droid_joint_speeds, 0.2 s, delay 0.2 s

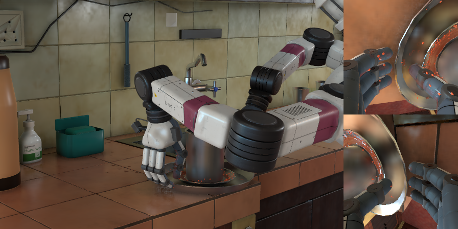R joints 135 -9 79 99 99 44 19, 426 265 202, 0 51 -86, 0 -86 -51, 23, tips 0 -22 144, 23 20 146, 0 19 147, -23 21 146. L joints 132 102 85 112 -76 -101 103, 425 509 200, 0 -21 -98, 0 -98 21, 23, tips 0 21 145, 23 -20 146, 0 -20 146, -23 -20 146. Torso joints 85. Camera -530 1410 590, 71 -68 -18, -69 -73 1

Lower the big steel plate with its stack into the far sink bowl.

[-0.02, -0.01, -0.03, 0.00, -0.03, -0.02, 0.01, 0.90, 0.000, 0.000, 0.000, 0.000, 0.000, 0.000, 0.000, -0.006, -0.003, 0.000, 0.000, 0.000, -0.01, 0.01, -0.03, 0.01, -0.01, 0.04, -0.01, 0.91, 0.000, -0.011, -0.001, 0.000, 0.012, 0.000, 0.000, 0.015, 0.000, 0.000, 0.013, 0.000, 0.000]
